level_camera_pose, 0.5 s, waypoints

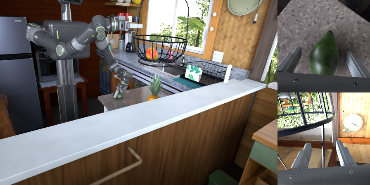R 1 52 1050, 93 0 36, -36 1 93, 49. L -143 650 1469, -39 92 2, 36 13 92, 88. Camera 1527, 2 39 92, 100 -6 0
R500513513593500536464501593049 L464662617461592502536513592088

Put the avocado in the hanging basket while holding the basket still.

R500513513593500536464500593037 L464663617461592503536513592076
